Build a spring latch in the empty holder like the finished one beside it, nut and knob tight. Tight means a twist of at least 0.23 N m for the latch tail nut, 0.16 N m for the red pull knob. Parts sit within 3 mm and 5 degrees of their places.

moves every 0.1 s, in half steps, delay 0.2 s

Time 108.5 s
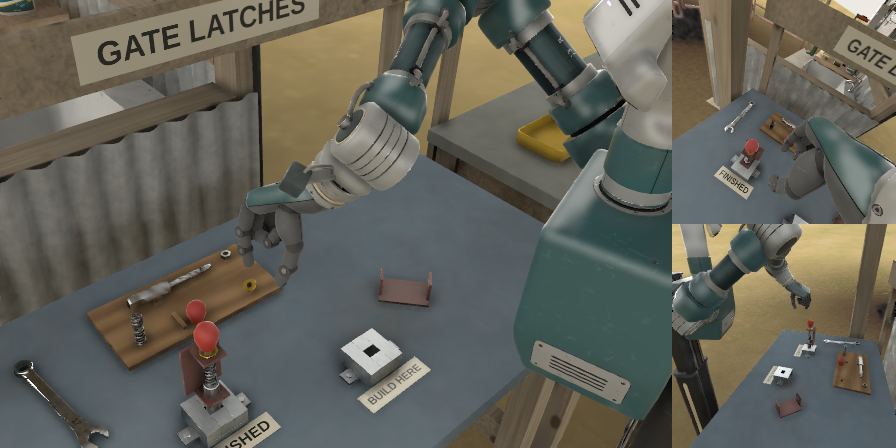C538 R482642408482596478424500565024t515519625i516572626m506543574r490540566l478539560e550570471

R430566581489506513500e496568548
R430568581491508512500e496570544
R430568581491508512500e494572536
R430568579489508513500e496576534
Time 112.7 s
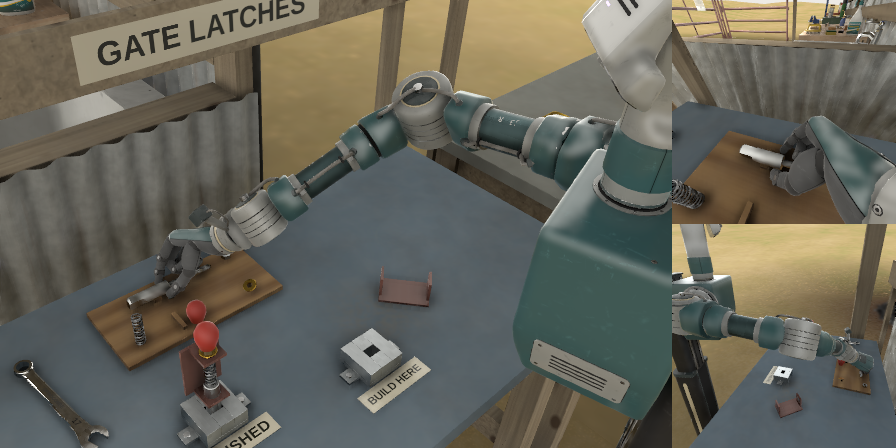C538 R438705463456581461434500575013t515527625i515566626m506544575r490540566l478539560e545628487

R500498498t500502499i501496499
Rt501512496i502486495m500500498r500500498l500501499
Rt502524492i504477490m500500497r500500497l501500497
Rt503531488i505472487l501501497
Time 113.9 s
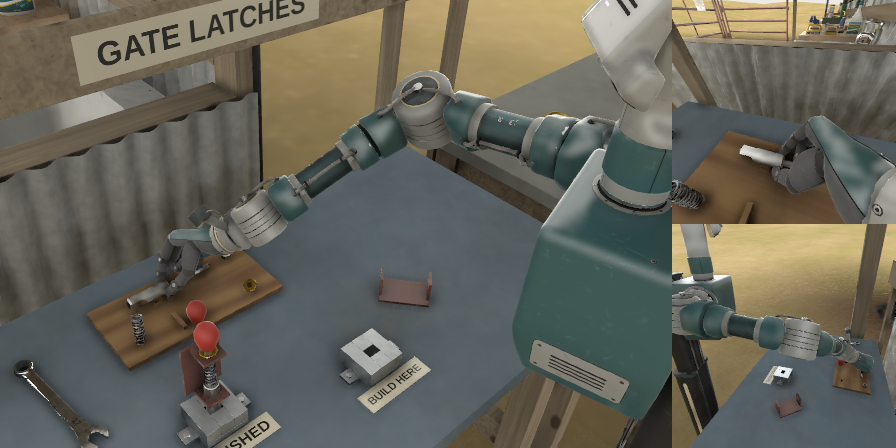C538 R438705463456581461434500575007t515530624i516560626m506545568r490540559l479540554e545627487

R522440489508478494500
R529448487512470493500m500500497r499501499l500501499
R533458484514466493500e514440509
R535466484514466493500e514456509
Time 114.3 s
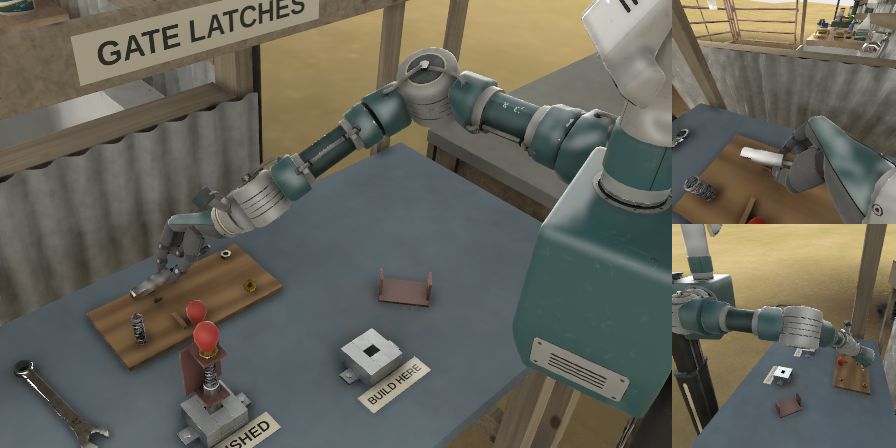C538 R441694461463584460426499567007t515530624i516560626m506545565r490541557l478541552e547613490

R535472482514466493500r500502499e517470511
R541474480518460495500e521470513
R551472474522448495500e523466513
R563472469528438497500e529468517
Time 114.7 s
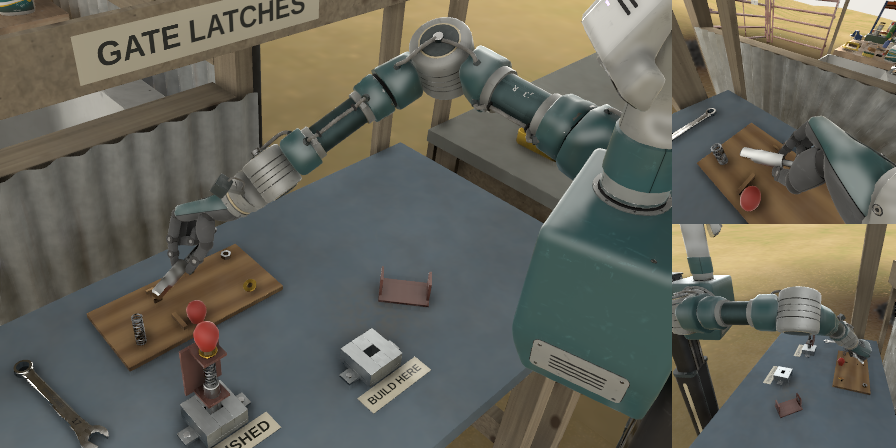C538 R449688459477589461411497546007t515530624i516560626m506545563r490543556l478541551e552605493

R570472463530430501500e531468517
R576474460532426504500e539488526
R586476458535418510500e550516538
R598480453537410516500e562528545
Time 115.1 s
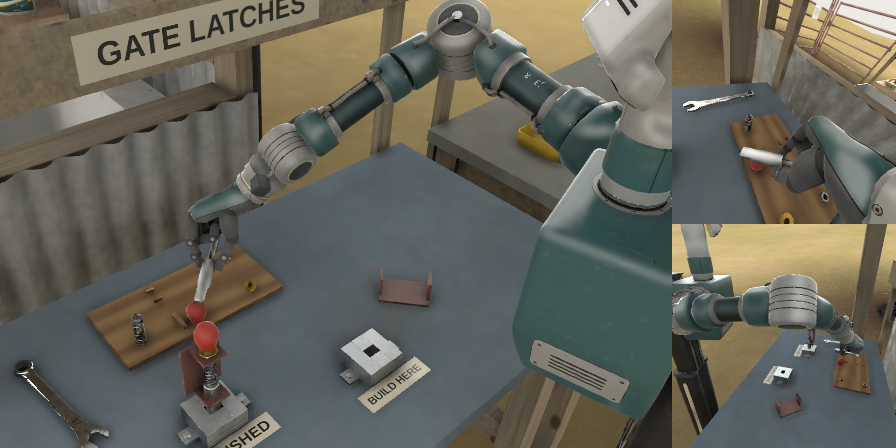C538 R463682453494596474400494500007t515530624i516560626m506545563r490543556l478541551e559599497

R604484453535406524500e564536543
R604486455529404531500e564546539
R604492457524404535500e574562541
R604496459518406537500e574574535
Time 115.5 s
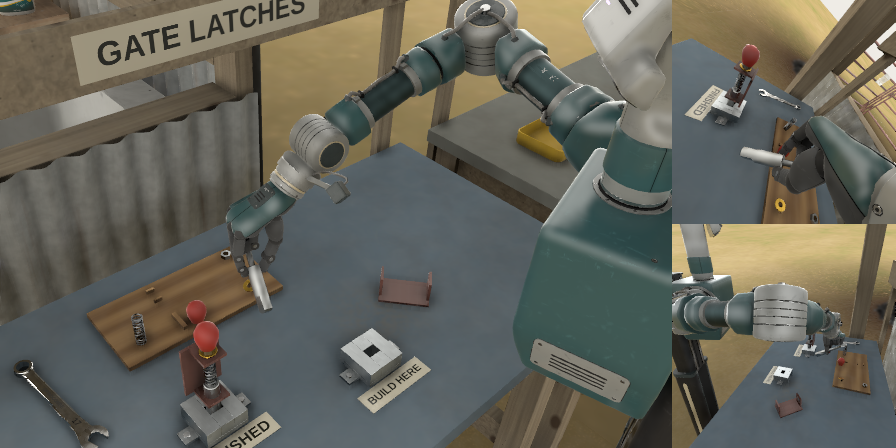C538 R483678445489599495423489437007t515530624i516560626m506545563r490543556l478541551e572605505

R600500463510412536500t506530488e571580527
R589504468504420534500e561574517
R571506475499434528500e547556510
R553506479497450520500
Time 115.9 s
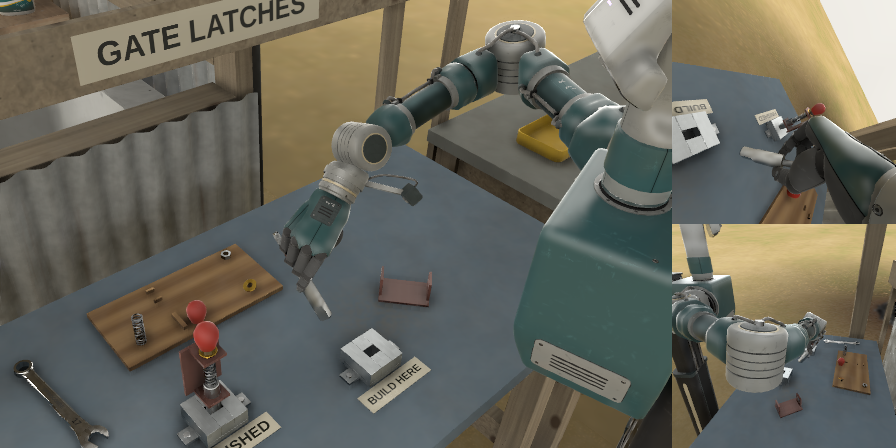C538 R504677437467594491482484403007t516530624i516560626m506545563r490543556l478541551e587619511

R543508484495458516500
R541510484495460514500
R539510486495464514500
R535512486495468512500
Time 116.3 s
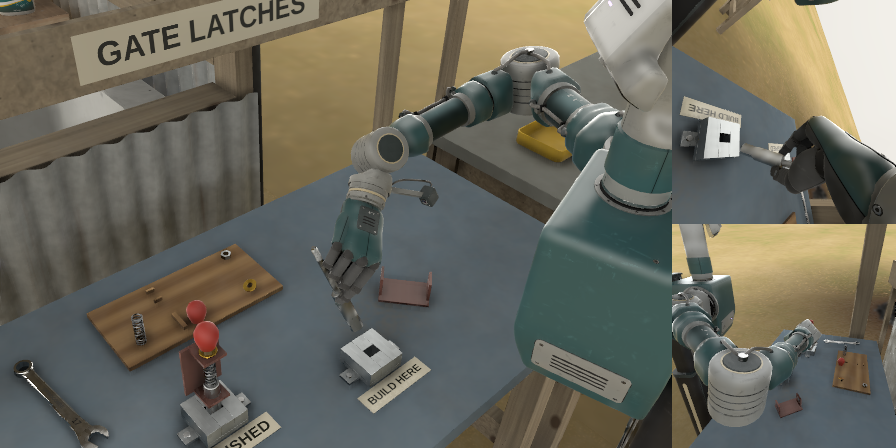C538 R514679432458587475521482404007t517530624i516560625m506545563r490543556l478541551e593627512

R529520489494472510500
R520526491496478506500t502530488e500520496
R512518493498488504500e500508498
hold
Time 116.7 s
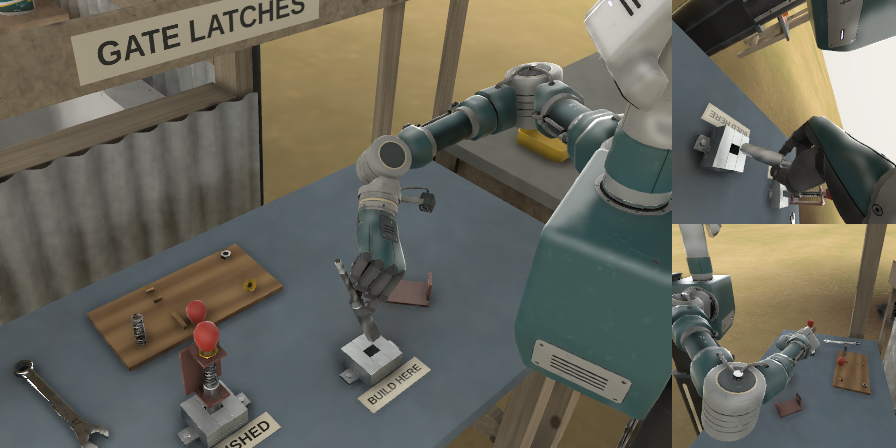C538 R521682430458582462543481412007t517530624i516560625m506545563r490543556l478541551e594633511

R502500498
R500498498500500498500
hold
hold
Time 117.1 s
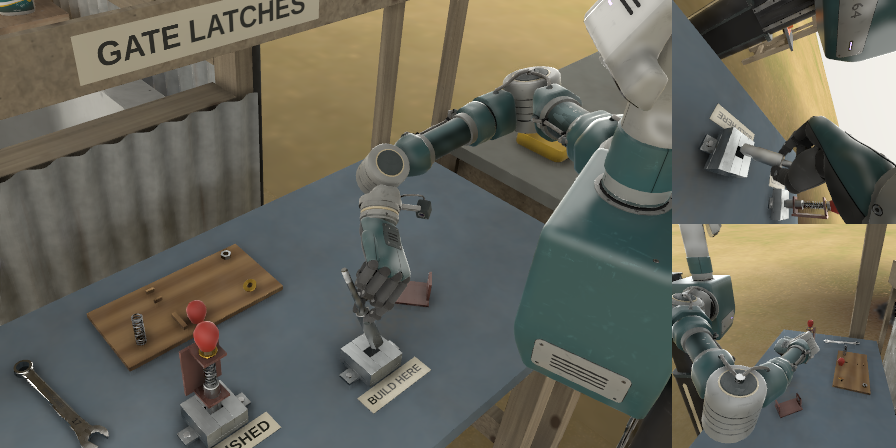C538 R522684429458582460547481414007t517530624i516560625m506545563r490543556l478541551e594633511

hold
R500498494502500502500
R499500488502502504500
R497502488502502504500
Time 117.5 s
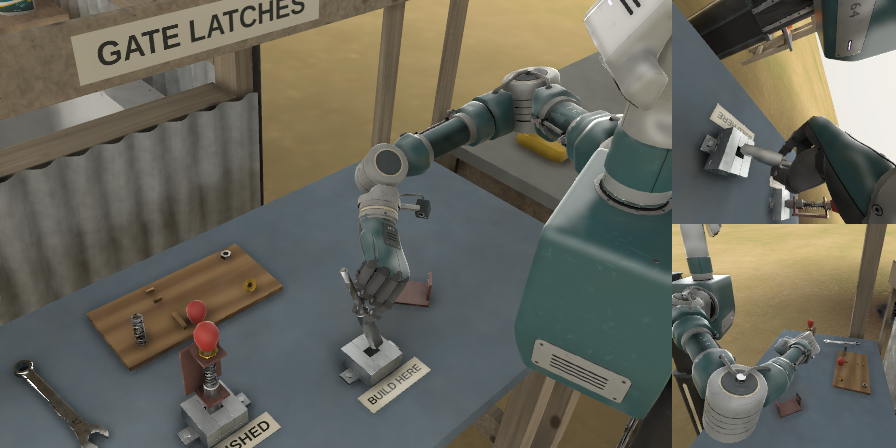C538 R522684429459582460547481414007t517530624i516560625m506545563r490543556l478541551e594633511

R498502490500500504500
R498504492500500502500
R498508496
R496508498
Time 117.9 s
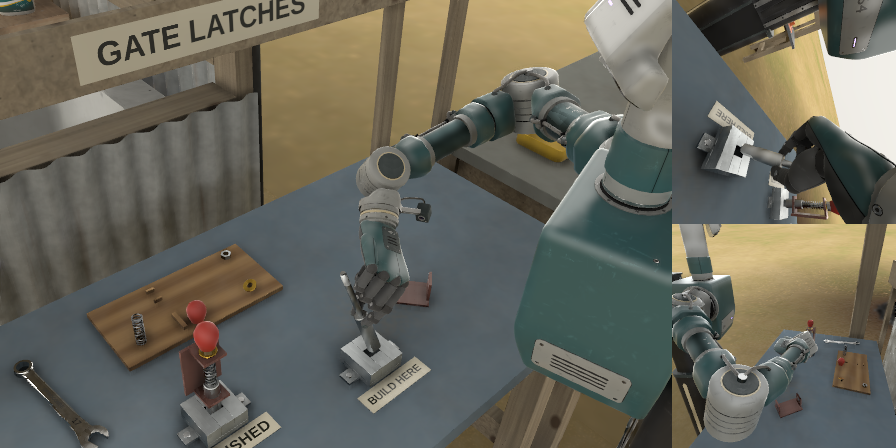C538 R521684427456581460547483413007t517530624i516560625m506545563r490543556l478541551e593634511

R494506498500500504500t501530488
R498504496503500512500
R502502496505500518500
R508502496503500520500
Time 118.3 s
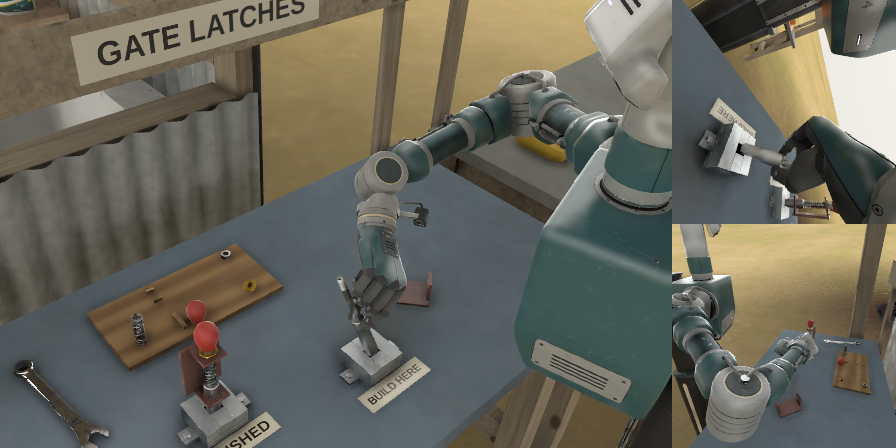C538 R520686427455580461547484413007t517530624i516560625m506545563r490543556l478541551e593635511

R512502497501500518500
R514502499499500516500
R514502497499500516500
R512502497501500516500
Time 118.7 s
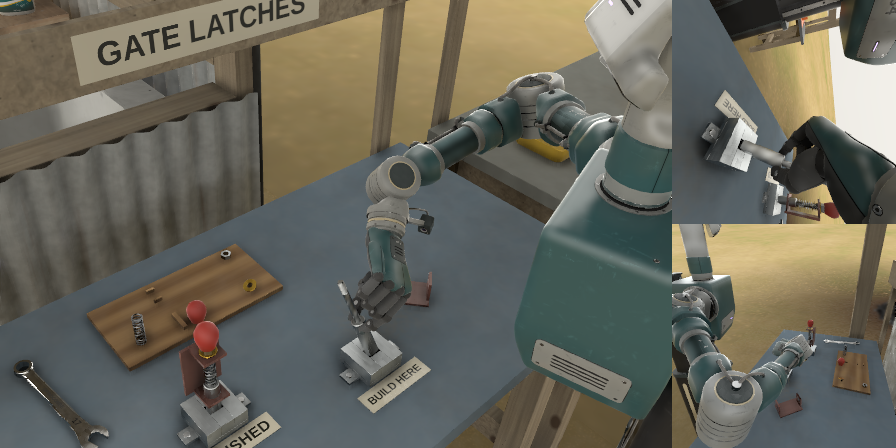C538 R522687427444574462548492413007t517530624i516560625m506545563r490543556l478541551e599636511

R512502497501500516500
R512502497501500514500
R512502499501500514500
R512504499499500516500e532500500
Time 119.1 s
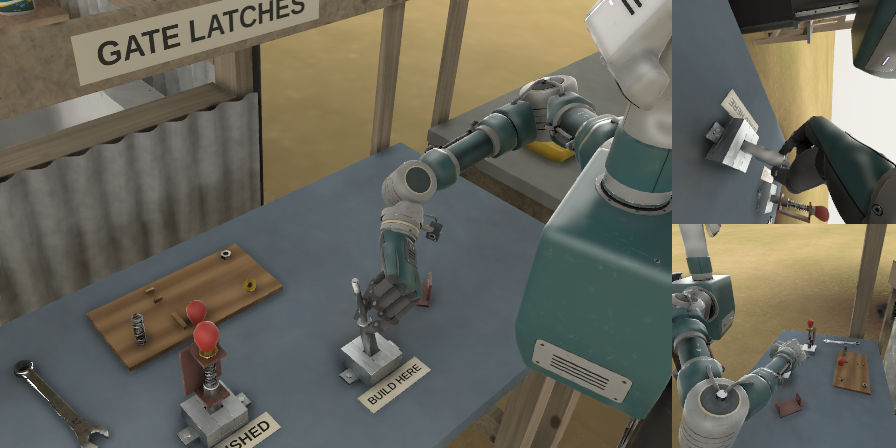C538 R524687427436567462549497413007t516530624i516560625m506545563r490543556l478541551e605637511

R512504497499500516500
R510506498500500510500
R508508498
R504510498
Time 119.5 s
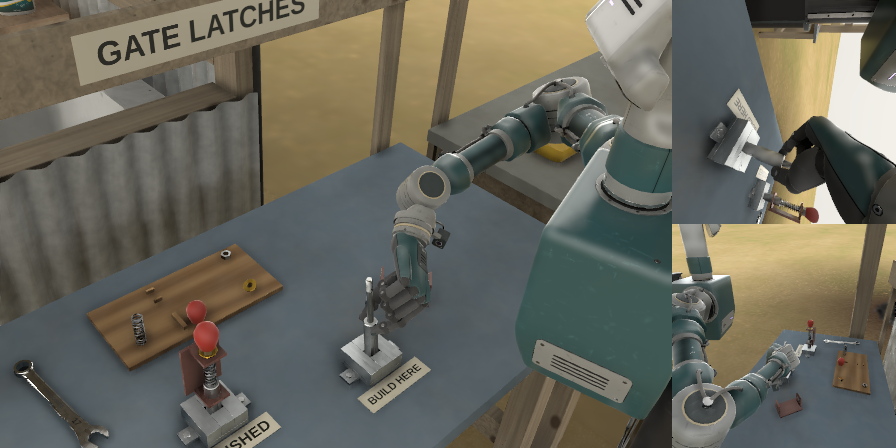C538 R526688427430559461549502413007t516530624i516560625m506545563r490543556l478541551e610638511

R502510496
R502510496
R502508498
R500504498
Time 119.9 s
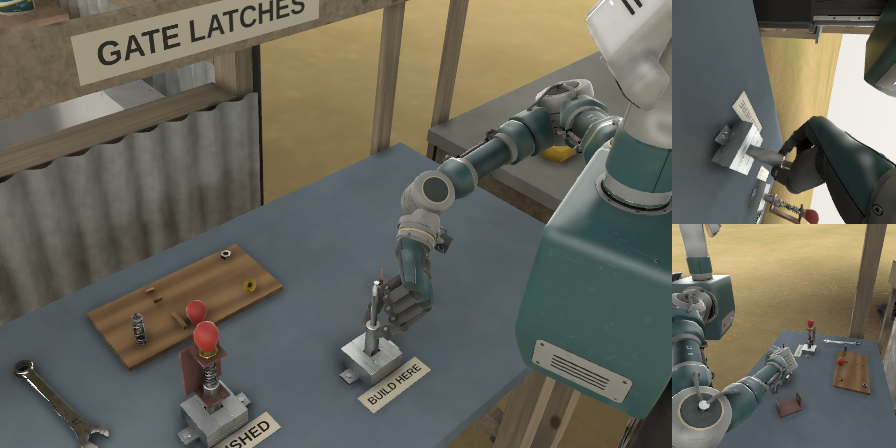C538 R527690427429559461549502413007t516530624i516560625m506545563r490543556l478541551e611639511

hold
hold
hold
R500500498t501516495i503485494
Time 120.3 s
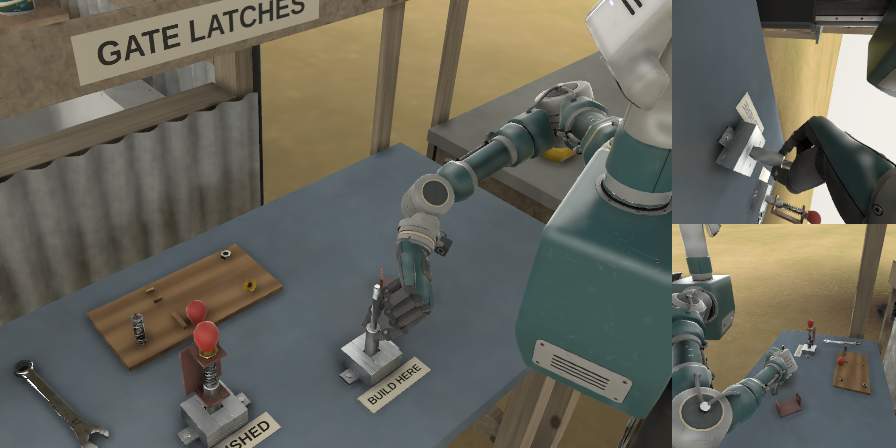C538 R527691427429559461549502413007t516530624i516560626m506545563r490543556l478541551e611639510

R500500498500502500500t499500500i500499500
Rt500499500i500501500
R504498498t500498500i499501500
R520484507t500498500i499501500
R539468518t500498500i500502500
R547462522500498502500t500493500i500509499m500499504r500498504l500499502
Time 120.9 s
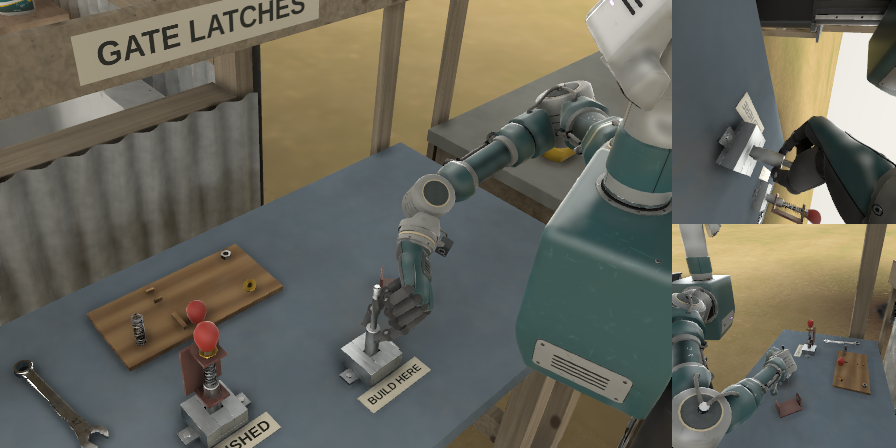C538 R527690428429559462549502413011t516528624i515562626m506545563r490543556l478541551e613638511

R543466518t500491500i500512499r500499503l501498505
R524480509t500494500m500498505r500498507l500499504
R508492502m500500506r500500504
R500498496i500501500m500500506r500500504l500500502
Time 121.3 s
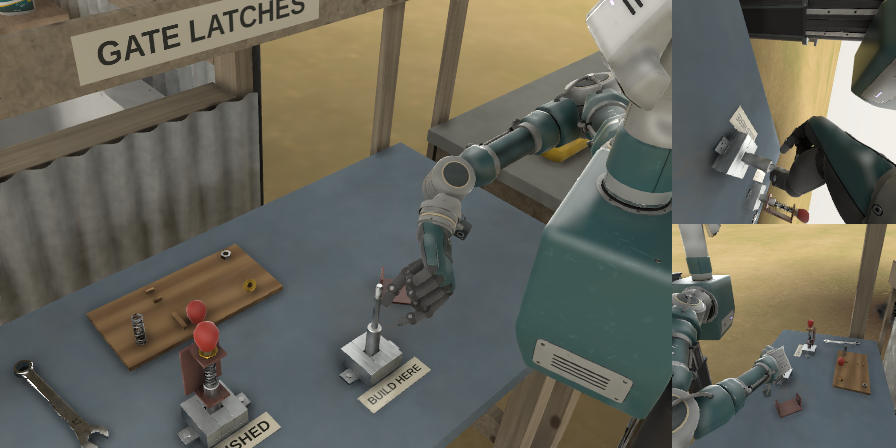C538 R536683433429559461549502413022t516520625i515572625m506544566r490542559l478540554e625633510

Rm500501505r500500502
Rr500500502
Rm500500502l500500502
Rm500500501r500500502
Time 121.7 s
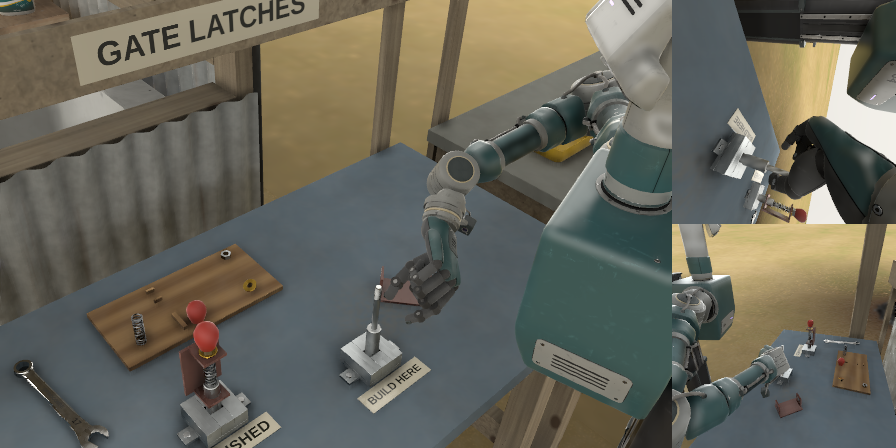C538 R537683433429559461549502413025t515519624i515575625m506543573r490541564l478540557e625633510

Rr500499501
Rr500499501l501500501
hold
hold
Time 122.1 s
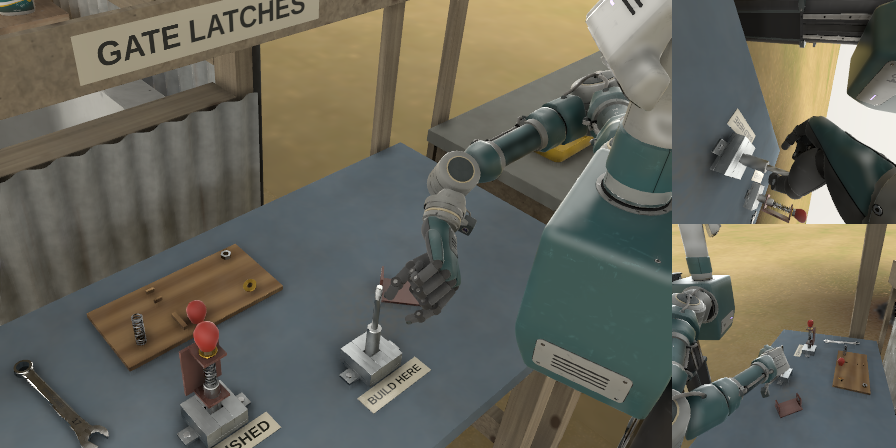C538 R537683433429559461549502413025t515519624i515575625m506543574r490541566l478540559e625633510

Rl500499501
hold
hold
hold
